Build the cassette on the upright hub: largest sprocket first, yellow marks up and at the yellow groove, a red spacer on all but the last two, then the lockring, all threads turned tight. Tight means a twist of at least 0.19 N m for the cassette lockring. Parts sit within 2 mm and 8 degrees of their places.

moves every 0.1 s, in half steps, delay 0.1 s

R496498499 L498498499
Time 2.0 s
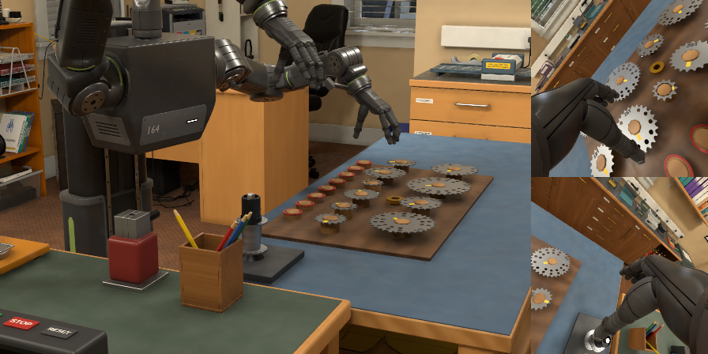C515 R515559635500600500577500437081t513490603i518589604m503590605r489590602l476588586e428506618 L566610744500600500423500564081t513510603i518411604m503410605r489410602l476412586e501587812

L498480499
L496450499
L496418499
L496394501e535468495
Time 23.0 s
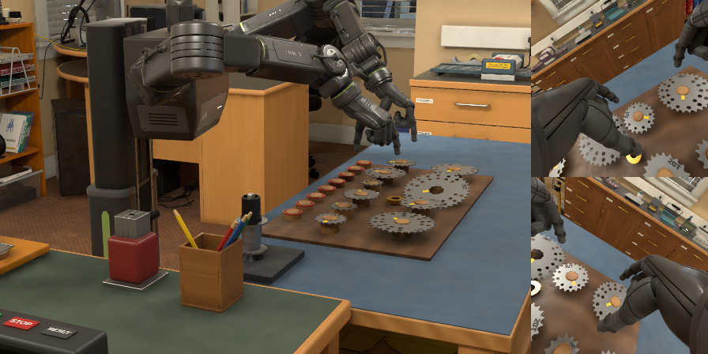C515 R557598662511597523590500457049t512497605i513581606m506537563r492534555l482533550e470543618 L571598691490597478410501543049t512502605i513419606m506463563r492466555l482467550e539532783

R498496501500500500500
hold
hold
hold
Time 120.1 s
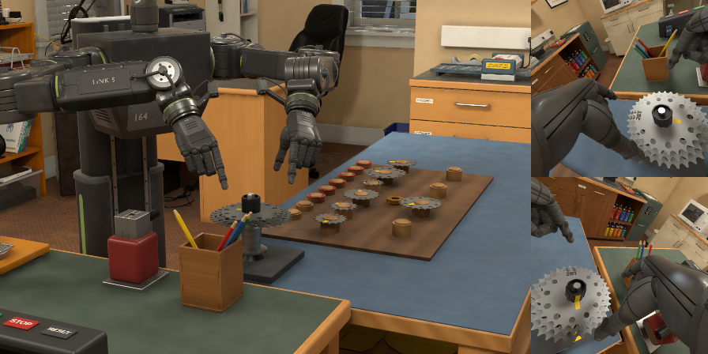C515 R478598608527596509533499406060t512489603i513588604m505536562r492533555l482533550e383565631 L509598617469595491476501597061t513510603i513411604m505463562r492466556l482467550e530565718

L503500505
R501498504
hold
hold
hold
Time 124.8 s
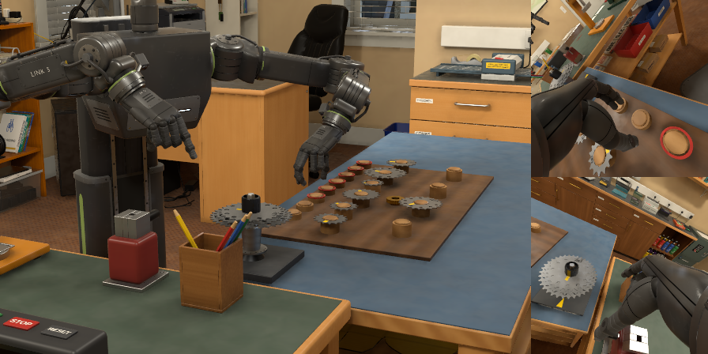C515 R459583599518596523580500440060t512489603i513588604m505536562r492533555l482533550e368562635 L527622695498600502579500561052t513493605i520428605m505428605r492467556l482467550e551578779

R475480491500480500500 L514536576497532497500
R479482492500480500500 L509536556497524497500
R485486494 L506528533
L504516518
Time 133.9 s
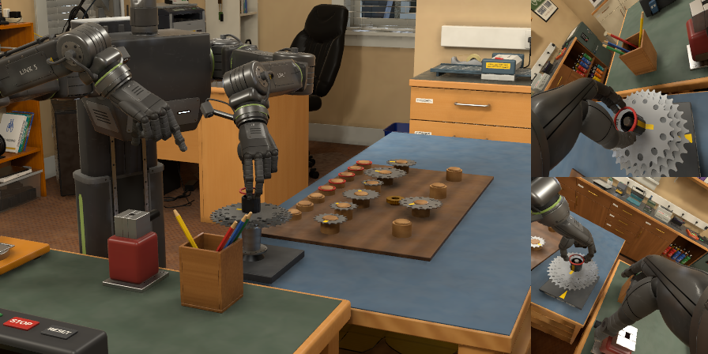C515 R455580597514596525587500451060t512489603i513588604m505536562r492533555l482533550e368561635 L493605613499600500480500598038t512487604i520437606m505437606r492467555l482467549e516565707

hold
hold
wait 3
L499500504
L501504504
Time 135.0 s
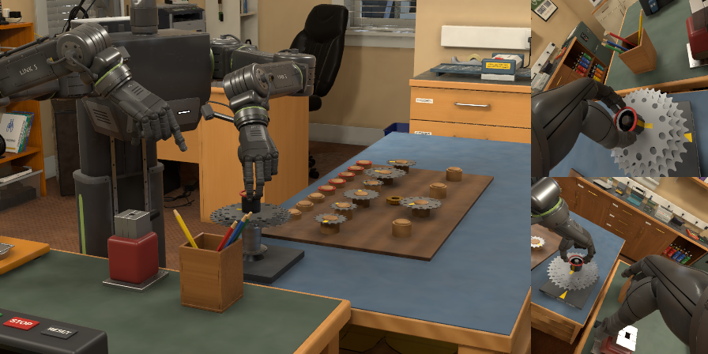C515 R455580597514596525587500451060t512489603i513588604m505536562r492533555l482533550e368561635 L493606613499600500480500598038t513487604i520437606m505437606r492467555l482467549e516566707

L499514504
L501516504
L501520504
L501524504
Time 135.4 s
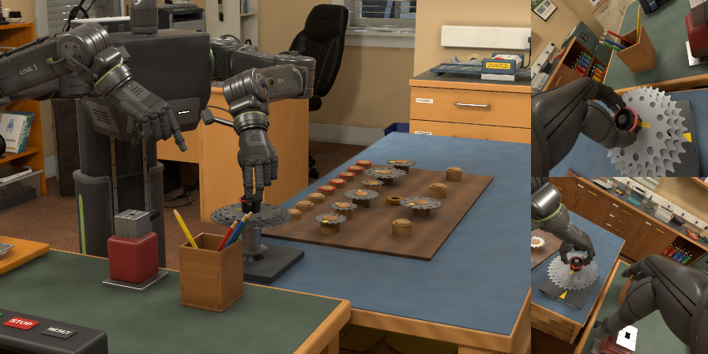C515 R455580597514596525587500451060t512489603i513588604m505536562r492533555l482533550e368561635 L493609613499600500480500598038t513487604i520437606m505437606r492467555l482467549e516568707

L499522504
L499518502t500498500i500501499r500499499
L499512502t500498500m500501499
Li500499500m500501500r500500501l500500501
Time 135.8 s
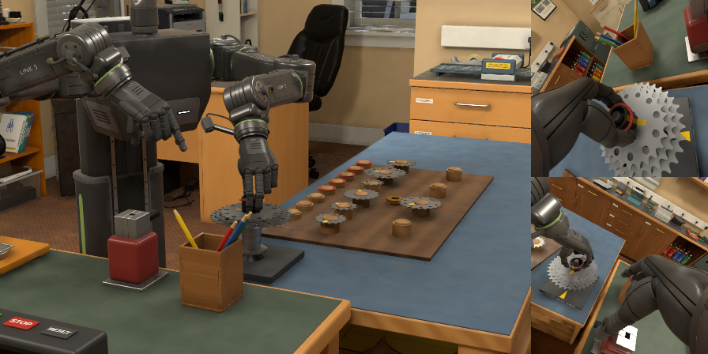C515 R455580597514596525587500451060t512489603i513588604m505536562r492533555l482533550e368561635 L493612613499600500480500598034t513485604i520439605m505438605r492466554l482467549e516570707

Lt500498500
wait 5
Lm500499500
Lt499499501
Li500499500m501498500
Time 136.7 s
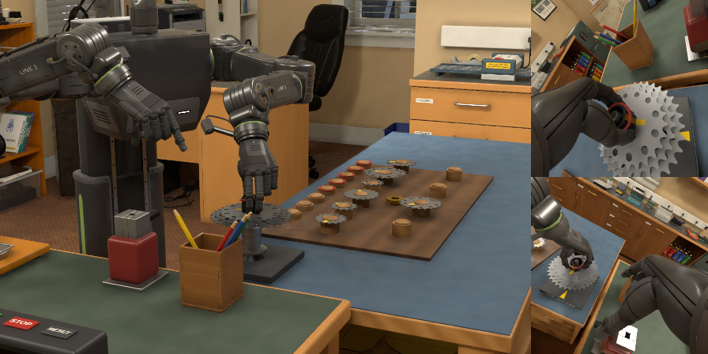C515 R455580597514596525587500451060t512489603i513588604m505536562r492533555l482533550e368561635 L493612613499600500480500598034t513484604i520438605m505438605r492466555l482467550e516570707

L501498504t499506501i500493500m501492500
Lt499511500i500488500m500489500
L501490504t499512499i500492500m500492500
L501480504t500510499
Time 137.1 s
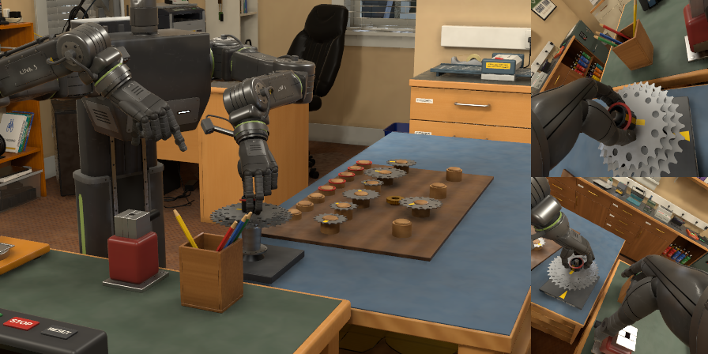C515 R455580597514596525587500451060t512489603i513588604m505536562r492533555l482533550e368561635 L493612613499600500480500598044t512488605i520432606m506432605r492466555l482467550e516570707

L501462504t501503499m500499500
L499444504t501499500
L499432504t501497500m500501500e495464496
Re505502497 L499430504e493458496
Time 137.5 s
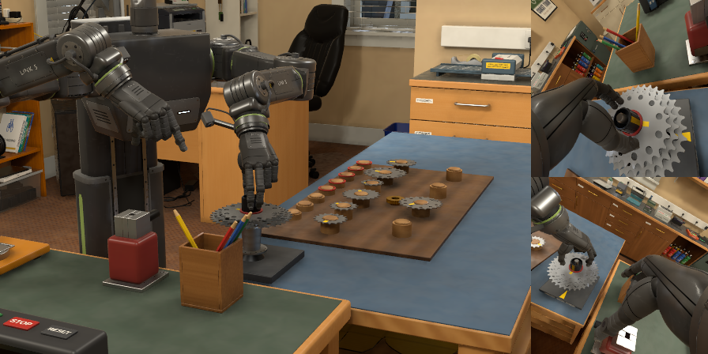C515 R455580597514596525587500451060t512489603i513588604m505536562r492533555l482533550e368561635 L493606613499600500480500598055t512495604i520428606m506428605r492466555l482467550e516566707

L501442504
Lt500499500
hold
L499492502
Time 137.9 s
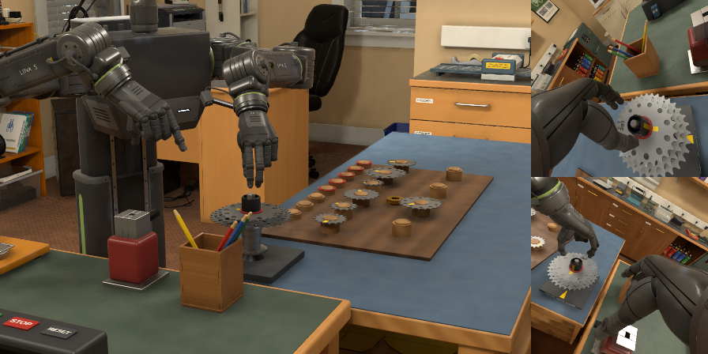C515 R455580597514596525587500451060t512489603i513588604m505536562r492533555l482533550e368561635 L493599613499600500480500598053t513494604i520428606m506429605r492466555l482467550e516562707

hold
hold
hold
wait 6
Lt500502500i499498500m499504499
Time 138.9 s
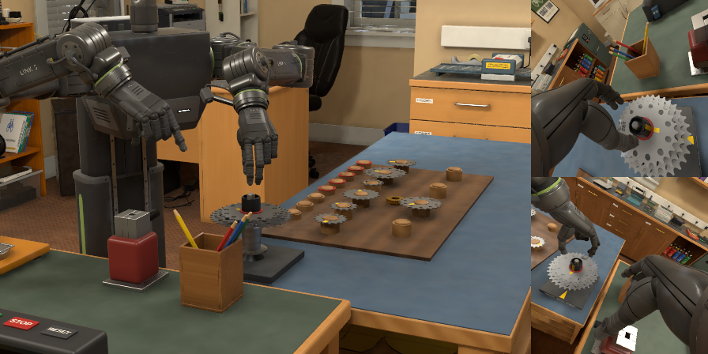C515 R455580597514596525587500451060t512489603i513588604m505536562r492533555l482533550e368561635 L493598613499600500480500598052t513493604i520428606m506429605r492466555l482467550e515561707

L501498504t500507501i497492501m499516491
Lt500513500i495486499m499531475
Lt500515499i495486498m500529462
Li496491498m501517467
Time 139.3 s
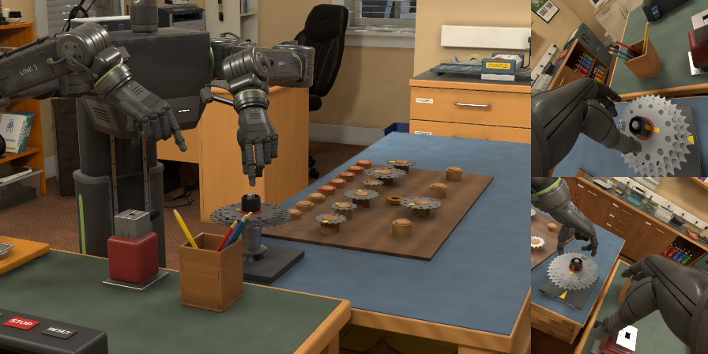C515 R455580597514596525587500451060t512489603i513588604m505536562r492533555l482533550e368561635 L493598613499600500480500598055t513503605i516417606m504453589r492466555l482467550e516561707

Li497496499m501505481
hold
hold
hold
hold
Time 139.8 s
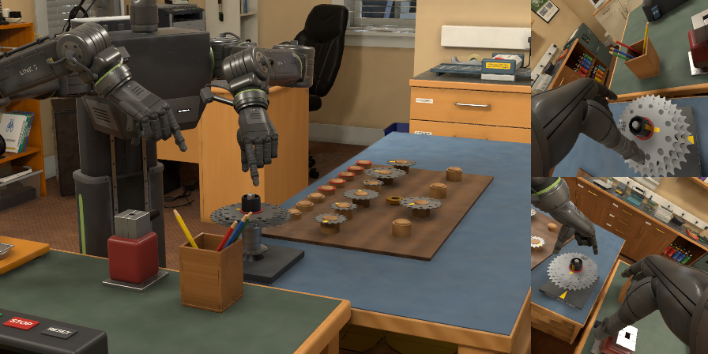C515 R455580597514596525587500451060t512489603i513588604m505536562r492533555l482533550e368561635 L493598613499600500480500598060t513510603i513411604m505463563r492466555l482467550e516561707

B499502506
B497505517
B495509530
B493513542
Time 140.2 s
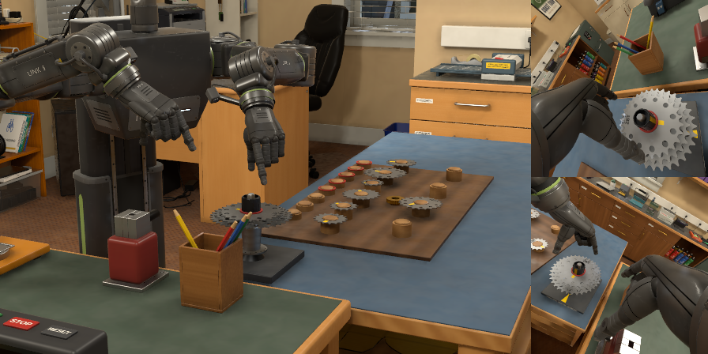C515 R463580601513596526589500455060t512489603i513588604m505536562r492533555l482533550e375561635 L500598618500600500475500597060t513510603i513411604m505463563r492466555l482467550e519561714

B491517552
B490519561
B489521568
B487522572
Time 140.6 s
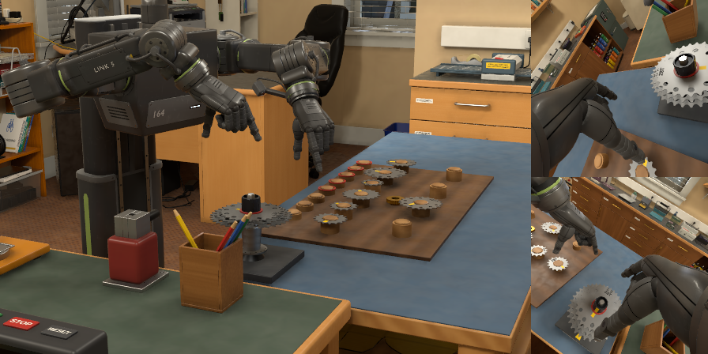C515 R490580616509596527595500470060t512489603i513588604m505536562r492533555l482533550e393561635 L524598640499600500460500592060t513510603i513411604m505463563r492466555l482467550e526561732

B487523575
R496496505500500500500 B487523575
B487522572
B488521567
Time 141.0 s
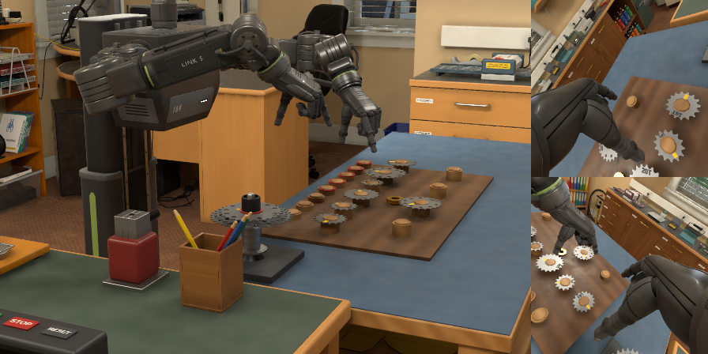C515 R526580650502596529600500495060t512489603i513588604m505536562r492533555l482533550e431561645 L554598681499600500439500579060t513510603i513411604m505463563r492466555l482467550e532561775

B490519561
B491516552
B493513541
B496509529
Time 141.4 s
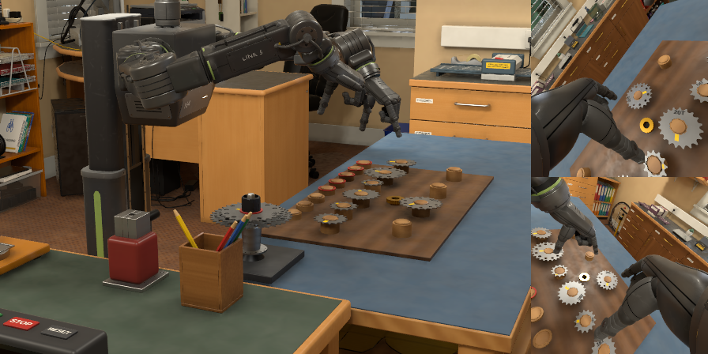C515 R544580676497596529599500511060t512489603i513588604m505536562r492533555l482533550e452561655 L566598710499600500427500568061t513510603i513411604m505463563r492466555l482467550e530561800

B498505516
hold
hold
hold
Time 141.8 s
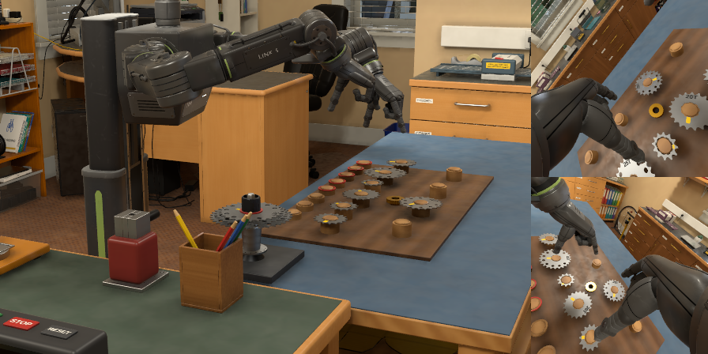C515 R547580680496596529599500513060t512489603i513588604m505536562r492533555l482533550e455561658 L568598716499600500425500566061t513510603i513411604m505463563r492466555l482467550e530562804

hold
hold
hold
hold
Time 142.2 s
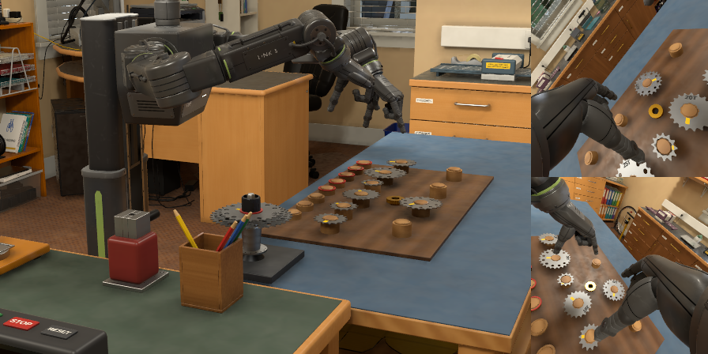C515 R547580680496596529599500513060t512489603i513588604m505536562r492533555l482533550e455561658 L568598715499600500425500566061t513510603i513411604m505463563r492466555l482467550e530561804

hold
hold
hold
hold
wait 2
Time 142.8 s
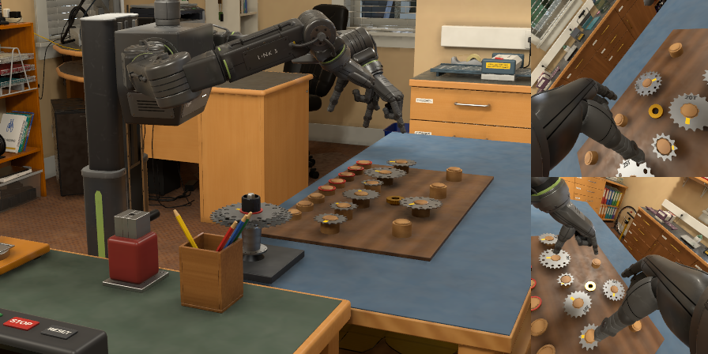C515 R547580680496596529599500513060t512489603i513588604m505536562r492533555l482533550e455561658 L568598715499600500425500566061t513510603i513411604m505463563r492466555l482467550e530561804

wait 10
R505516526500508500500t500506501i500498501 L503510519498502501500t500494501i500506501
R515536550500518500500t500508501i500495501 L511522536495504505500t500493502i500507502
R526558578500526500500 L518534555492506508500t500488503i500512503m500500498r500500499l500500499
R532570596500532500500t500502501 L523540566489506509500t500497501i500503501m500500499r499500500l501500500
R535578607500536500500t500507501i500494501m500500499l500500499 L525548575487506511500t500494501i500507501m500500499r500500499l500500499
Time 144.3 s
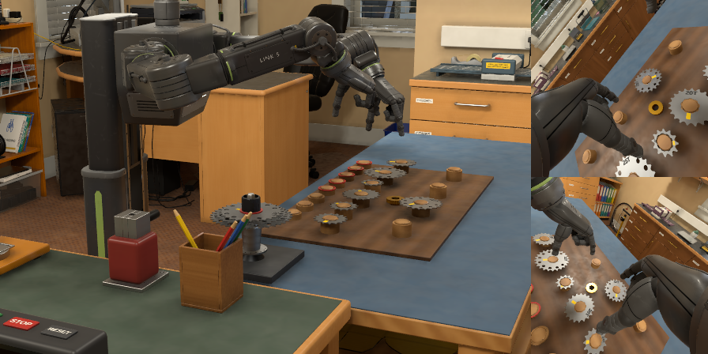C515 R550586687499596529600500504050t513497604i513583605m505536562r492533555l482533550e457563658 L570602720497600497426500568047t513502606i513420606m505463562r492466555l482467550e532566812

R535582609501538498500t500501500i500499500m500501500l501500500 L528550580486508513500t500490501i500510501m500500497r500500498l500500498
R536582611501538498500m500501500 L528552580486508513500t500487501i501513501l500500498
R536582611501538498500t500497499m500500501e571520536 L529554583486508513500r500500498l501500498
R536582611501538498500 L529556583488508513500t500510498i500490498m500500503r500500502l500500502e499542570
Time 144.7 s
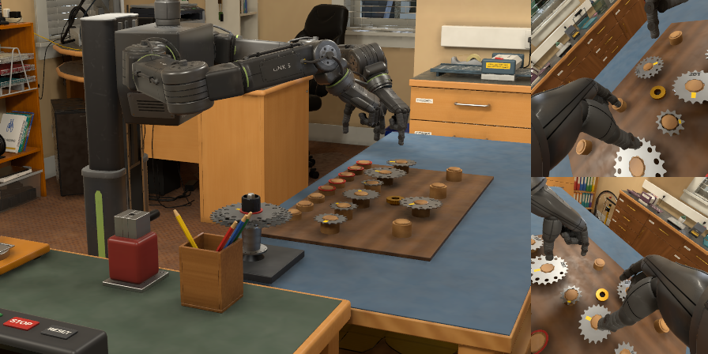C515 R556597702503596528599501486047t513499605i513581606m505537562r492533555l483533550e463566660 L574608731491599491429500570034t513493607i513430607m505463559r492466553l482467548e534571822

R536582611501538498500 L530554581488508513500t500507499i500493499m500500503r500500502l500500501e497536563
R536582611501538498500 L527552576489508511500t500512498i499487498m500500503l500500502
R535580609501538498500 L523548568489508511500r500500501
R531576598501534498500 L519544559491506510500
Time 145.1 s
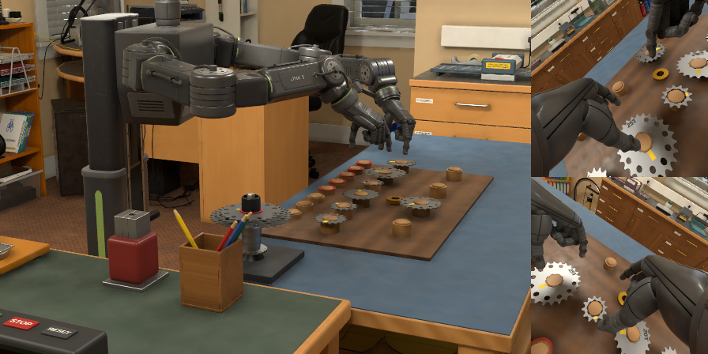C515 R562611719509596527594501466049t513498604i513582605m505537563r492533555l483533550e475570668 L579617743484597485432500573042t513498606i513424606m505463562r492466555l482467549e534578833

R527570584501530498500 L516540548492504508500
R519562561501522498500 L511538536
R511552542501516498500 L504534522497502503500
R506534524 L501522513
